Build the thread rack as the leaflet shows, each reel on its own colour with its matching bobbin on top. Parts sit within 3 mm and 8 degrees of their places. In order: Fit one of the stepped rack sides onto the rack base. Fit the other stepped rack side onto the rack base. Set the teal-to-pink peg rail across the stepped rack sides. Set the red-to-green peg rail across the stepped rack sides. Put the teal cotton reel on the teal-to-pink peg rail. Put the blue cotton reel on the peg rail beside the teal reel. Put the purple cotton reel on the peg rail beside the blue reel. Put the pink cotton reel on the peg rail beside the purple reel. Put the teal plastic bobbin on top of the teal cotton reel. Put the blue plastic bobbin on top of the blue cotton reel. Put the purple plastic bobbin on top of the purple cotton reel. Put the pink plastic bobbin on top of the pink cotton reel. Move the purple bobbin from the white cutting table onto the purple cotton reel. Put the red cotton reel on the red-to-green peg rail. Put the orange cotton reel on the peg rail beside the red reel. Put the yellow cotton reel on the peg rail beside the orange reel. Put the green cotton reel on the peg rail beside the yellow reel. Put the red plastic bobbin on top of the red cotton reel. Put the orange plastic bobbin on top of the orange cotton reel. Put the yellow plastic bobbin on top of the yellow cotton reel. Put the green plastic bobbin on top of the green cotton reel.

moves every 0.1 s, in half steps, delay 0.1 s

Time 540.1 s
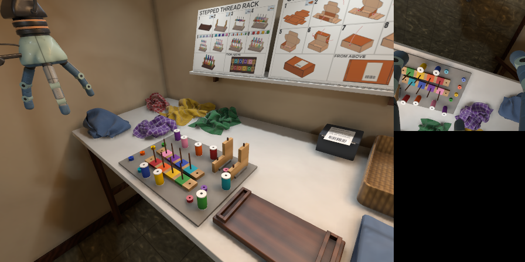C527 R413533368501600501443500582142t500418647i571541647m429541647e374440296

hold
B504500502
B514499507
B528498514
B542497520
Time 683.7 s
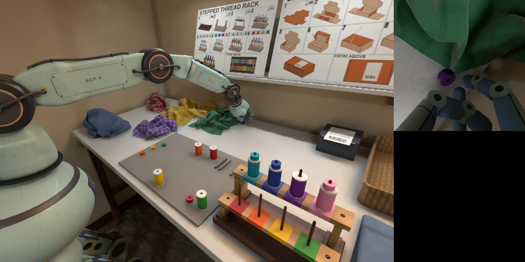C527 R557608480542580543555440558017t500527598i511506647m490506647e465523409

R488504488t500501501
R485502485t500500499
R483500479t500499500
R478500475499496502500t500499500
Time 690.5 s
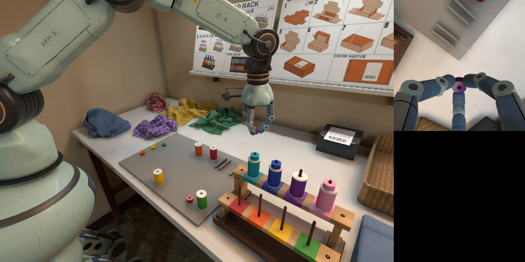C527 R542571382502600500560499580015t500485646i513507646m485508646e462474372

R507466400499508502500
R508470398500506500500
R508470398500506500500
R508474398498508499500
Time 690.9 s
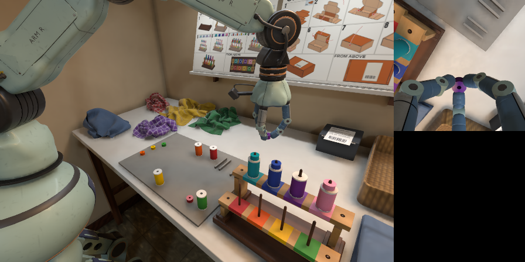C527 R544564360501600501564499577015t500485646i513507646m485508646e462472362

R508478398498508499500t500507497i490495495m512495494
R508480398500506500500
R507480400500506500500
R507484407
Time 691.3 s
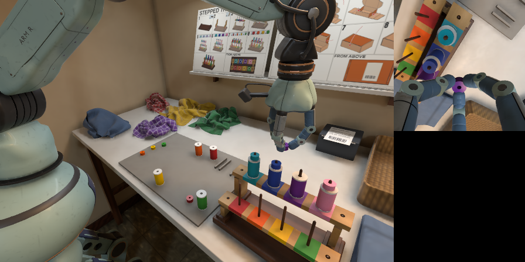C527 R546559338502600501568498573015t500485646i513507646m486508646e463472351

R506488417497504501500
R504500443
R502510470
R501508487
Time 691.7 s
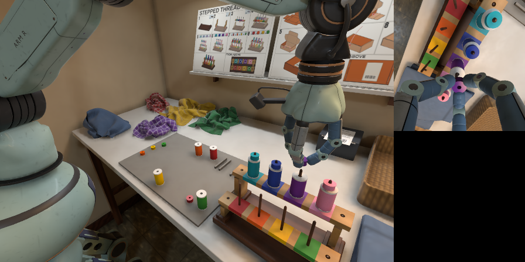C527 R547559325501600500569500572015t500485646i513507646m486508646e465475345

hold
hold
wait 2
R499504502501500498500
R498510504
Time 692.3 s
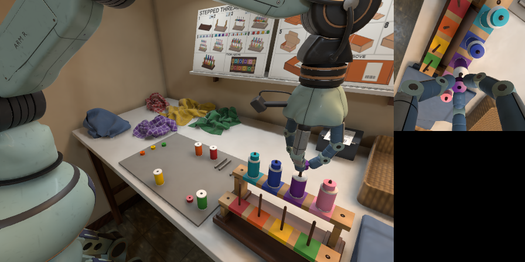C527 R547559325501600499569500572015t500485646i513507646m486508646e465475345

R497512503
R499512502
R500512500
R500516500
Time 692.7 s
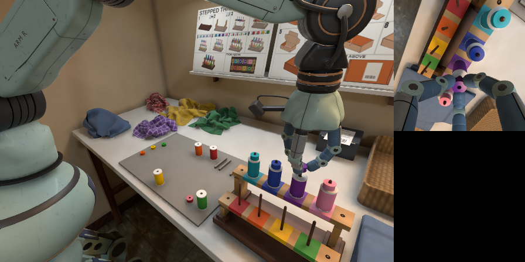C527 R547561325502600500569499572015t500485646i513507646m486508646e465475345

R500516500
R500514500
R500510500
R500508500
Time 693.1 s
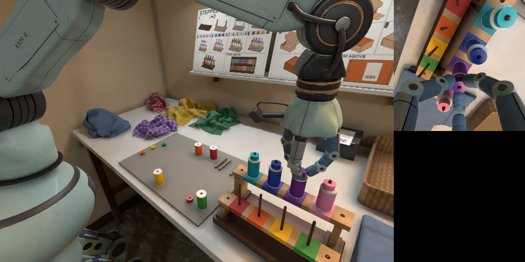C527 R547565325502600500569499572015t500485646i513507646m486508646e465477345

hold
hold
R500500500500502500500t500505498i492496497m509496496
R501500498t500502499i497499499m503499499
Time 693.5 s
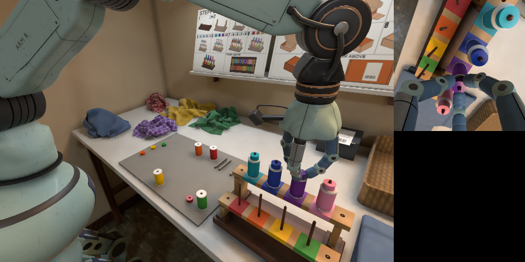C527 R547565325502600500569499572015t500485646i513507646m486508646e466477345

R503498499t500499500i501501500m499501500
R503494499t500497500i503502500m497502500
R501480503t500495500i504502500m496502500
R496466509t500486500i512507499m489506500
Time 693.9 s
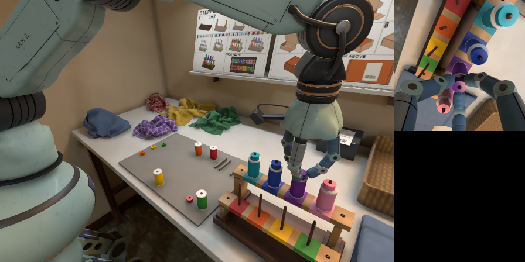C527 R547564325502600500570499572020t500483646i515508647m484509647e465476345

R482466536t500489500i510506500m491505500
R470476563
R460486585
R454496598
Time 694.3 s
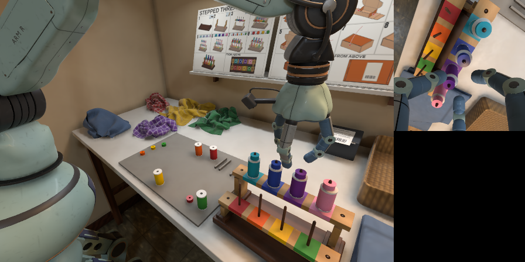C527 R543558335502600500570499572042t500471646i525514647m475514647e459467352

R453504600
R452510603
R451518599
R452524597
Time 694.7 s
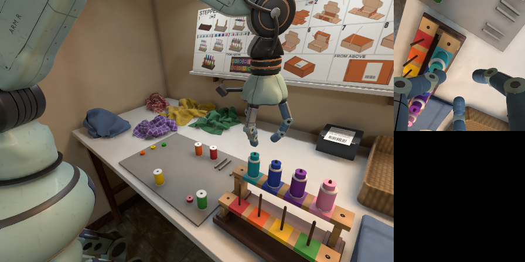C527 R532560356503600499570499571043t500471646i526514647m474514647e451460362

R455530596
R455536596
R454542593
R455548592
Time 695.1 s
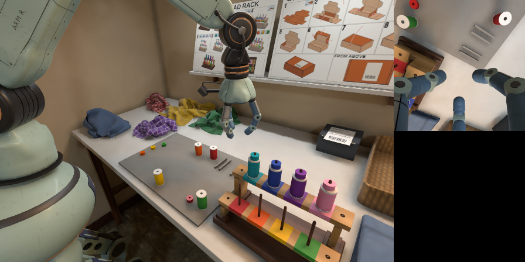C527 R522567377502600500570499571043t500471646i526514647m474514647e447458371

R459552587501498503500
R460558585
R464566576
R470568561
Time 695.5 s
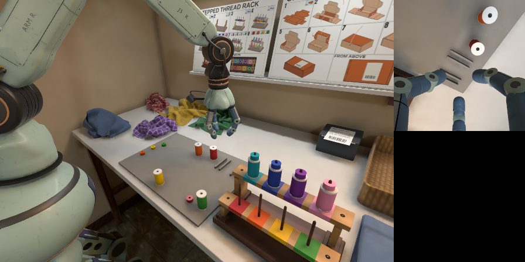C527 R512579396501600500569499572043t500471646i526514647m474514647e448461380

R481564538
R493552515
R499530502
hold
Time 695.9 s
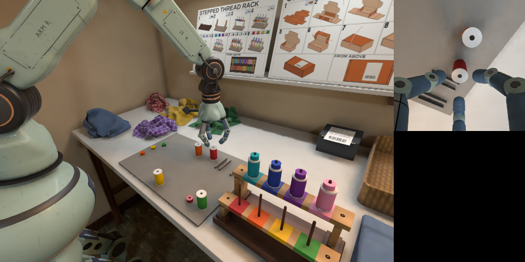C527 R509591403501600500569499572043t500471646i526514647m474514647e452466384

hold
hold
R503518499t500504501i495498500m505498500
R504534500
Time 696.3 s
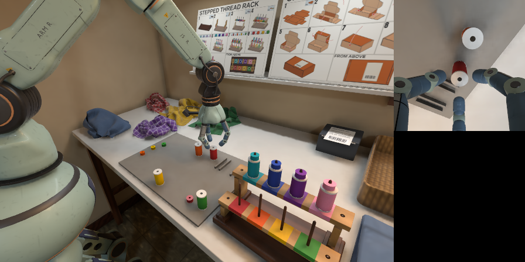C527 R509593403501600500569499572041t500471646i525514647m475514647e453467385

R502534501t500504500
R500524500t500506500i495497500m504498500
R500512500t500506500i496497500m504497500
R500504500i496497500m504497500
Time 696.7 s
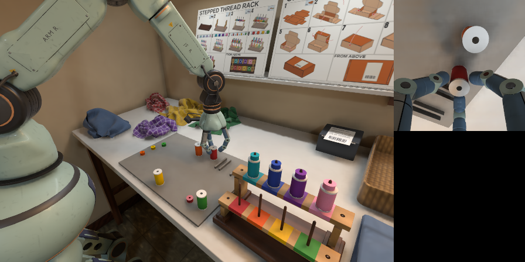C527 R510599403501600500569499572028t500478647i519511647m480512647e455471385

Rt500505500i495497500m504497500
R498498499i495497500m505498500
R499480497t500504498i496498498m504498498
R500462489t500506496i492495495m508495495
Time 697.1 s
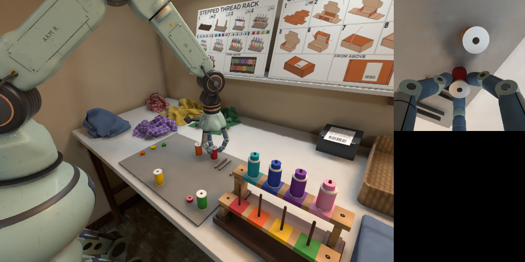C527 R509597403501600500569499572024t500481647i517510648m482510648e454469385

R501450463t500509495i488493493m512493493
R499448438i489494494m511494494
R497448418t500508497
R498450407
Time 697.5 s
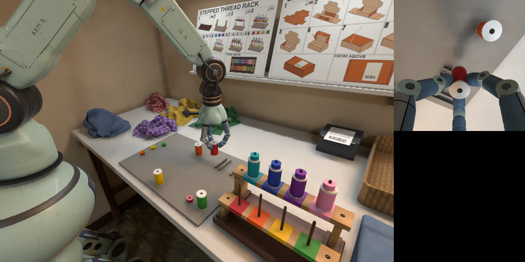C527 R509586391501600500569499572022t500481646i517509646m483509646e450462378

R498454403
R498458403
R500458402
R502460402
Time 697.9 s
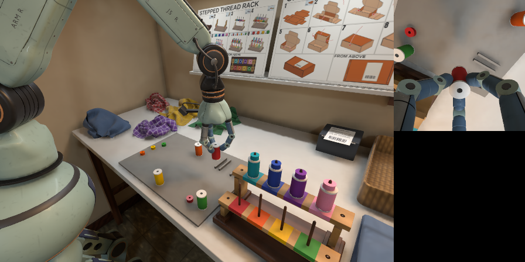C527 R509577370501600501569499572022t500481646i517509646m483509646e445455368

R505458399
R509460401
R517460403
R525464406
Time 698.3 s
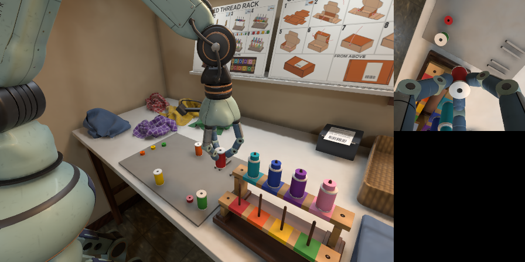C527 R511569351501600500569499572022t500481646i517509646m483509646e443453361

R532470414
R536478429
R528496451
R517508472
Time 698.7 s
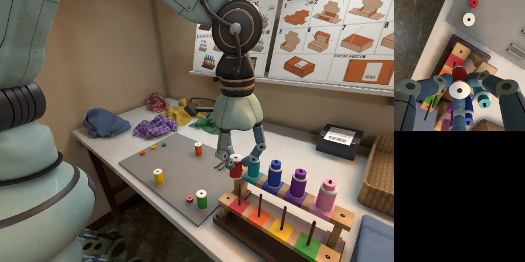C527 R518563332501600500569499572022t500481646i517509646m483509646e447455352

R507508490
R501502498
hold
hold
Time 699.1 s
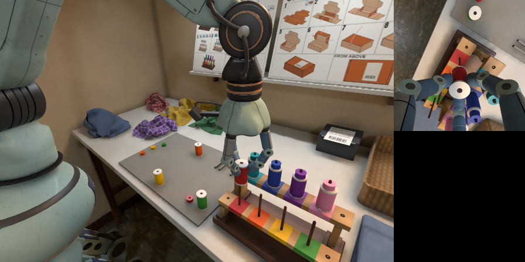C527 R519564331501600500569500572022t500481646i517509646m483509646e448456351

R499506502
R499510502502500501500
R499512502
R500516500
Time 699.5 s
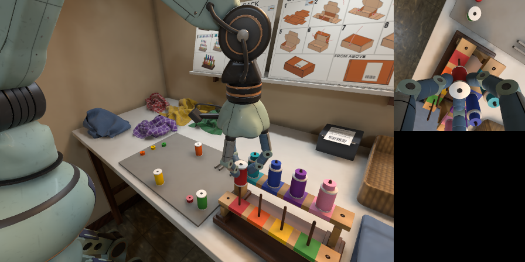C527 R519566331501600500569499572022t500481646i517509646m483509646e448456351

R500526500
R500536500
R500544500
R500548500
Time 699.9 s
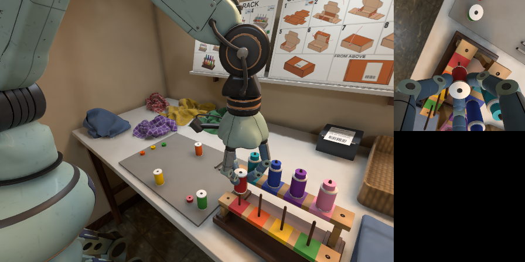C527 R519573331500600501569499572022t500481646i517509646m483509646e452460350

R500546500
R500540500
R500530500
R500518500
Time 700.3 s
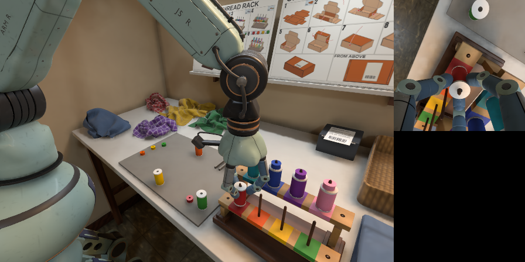C527 R519582331500600501569499572022t500481646i517509646m483509646e455463350

R500508500
hold
hold
R500502500500502500500t500504498i494497497m505497498
R500500500t500499500i499500500m501500500
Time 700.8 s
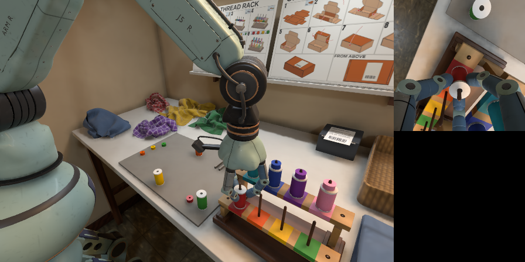C527 R519583331501600500569499572022t500481646i517509646m483509646e456464350

R500498500500502500500t500498500i502501500m498501500
R502494501t500496500i504502500m497502500
R502474501t500491500i508505500m492505500
R499452502t500491500m492505500
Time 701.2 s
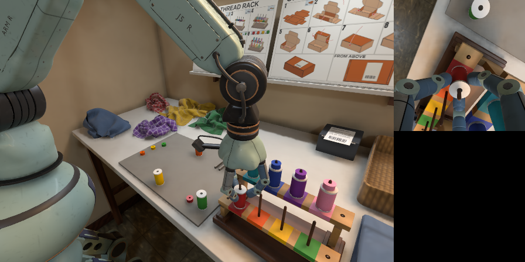C527 R519582332501600501570499571028t500478646i520511646m480511646e455463350

R490442513t500494500m495503500
R478444530
R459462556
R447482579
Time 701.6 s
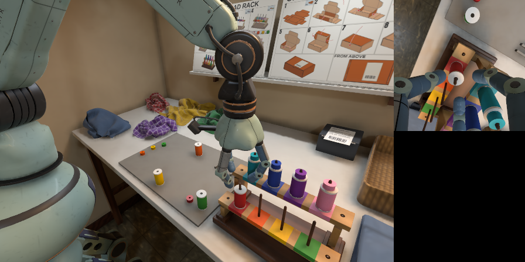C527 R516570336501600500570499571043t500471646i526515647m474515646e447455354

R447500595
R456510599
R463516606
R472518608500498500500
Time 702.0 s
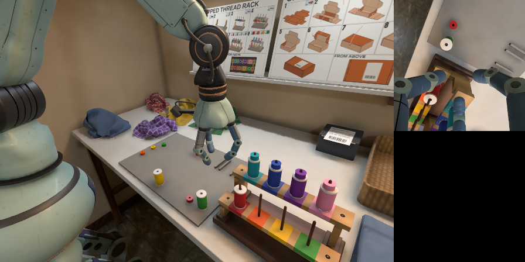C527 R505571356501600500570499571043t500471646i526515647m474515646e439450364

R478520608
R481520607
R484522609
R486524610
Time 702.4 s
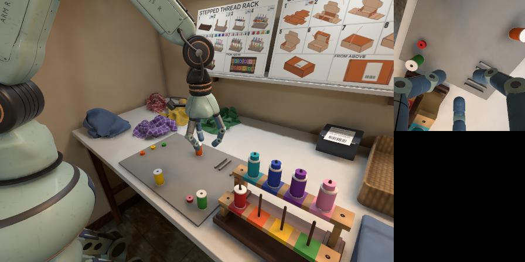C527 R500575380501600500570499572043t500471646i526515647m474515646e439451373

R485530607
R486534601
R488544591
R493550576
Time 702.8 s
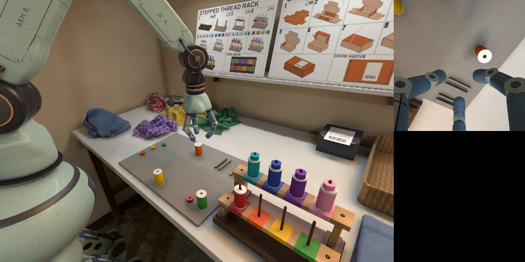C527 R496582403501600500570499572043t500471646i526515647m474515646e441457384

R495552546
R497544516
R497528501
hold
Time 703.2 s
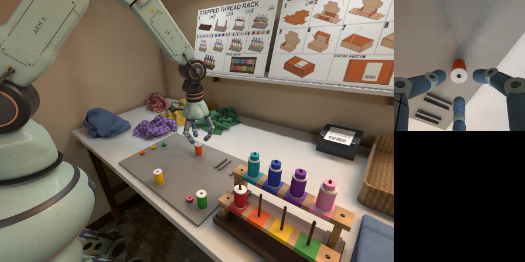C527 R495592411501600500570499572043t500471646i526515647m474515646e445462389

R500500500
hold
R500502500t500504500i495498500m504498500
R500516500
R500530500t500504500i495497500
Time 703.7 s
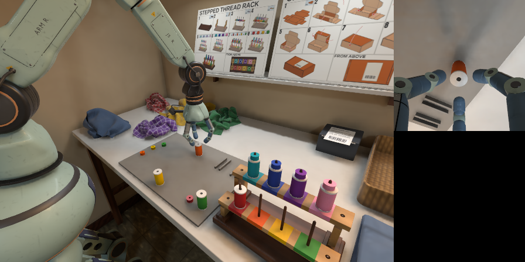C527 R495593411501600501570499572039t500472646i524514647m476514646e446463389

R502530501t500504500i496497500m504498500
R500524500t500504500i496497500m504498500
R500512500t500504500i495497500
Rt500504500i495497500m504498500
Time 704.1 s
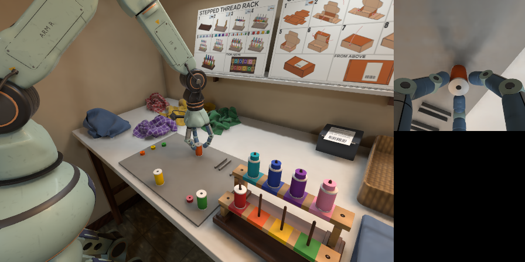C527 R495599411501600501570499572029t500477646i519511647m480511646e449466390

Rt500504500i495497500m504498500
R500498500t500499500i499500499m504498500
R500482496t500502499i496498498m503498499
R502464490t500506497i492495495m507496496
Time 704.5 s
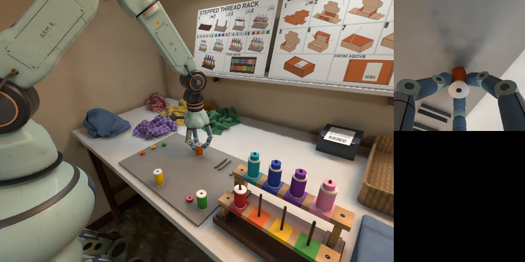C527 R495598411501600501570499572025t500479647i517510647m482510647e448465390

R508452467t500509497i489494495m508495495
R513450442t500506497i492496496m507496496
R516450424t500506498m506496497
R517450413i493496497
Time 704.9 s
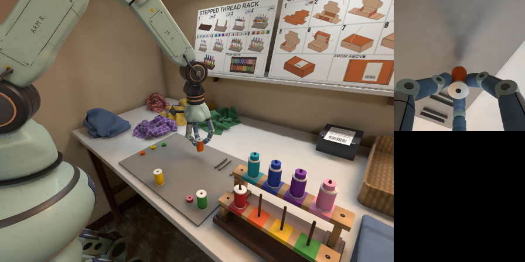C527 R497589404501600501570499572022t500480646i515509646m483510646e445460384

R519452408498500499500
R520456406i492495496m508496496
R521456404t500507497i491494496m509495496
R521458409t500508496i490494495m510494495
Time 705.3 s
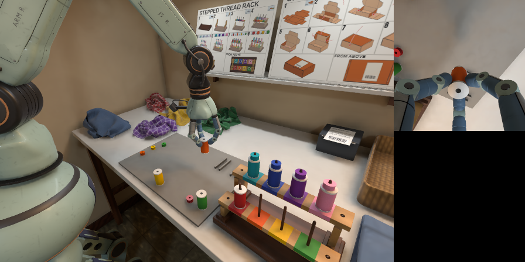C527 R501579384502600501570498572023t500480646i515509646m483510646e441454374

R522460407
R525462406
R526464407t500508497i490494495
R529466406
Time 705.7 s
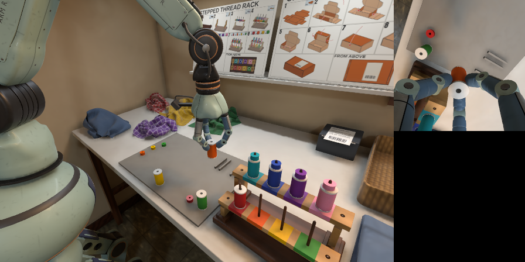C527 R507569361502600500570499572022t500480646i515509646m483510646e440451363

R533470405
R539474408
R546482411
R554490413
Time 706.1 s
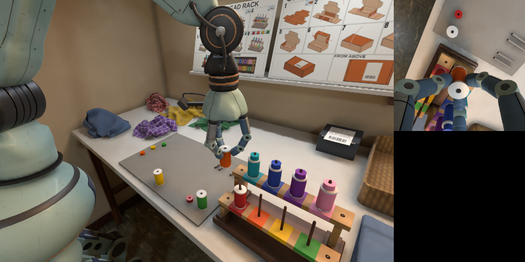C527 R515563341501600500570499572022t500480646i515509646m483510646e444453355

R556498418
R551504431
R536512455
R520516474
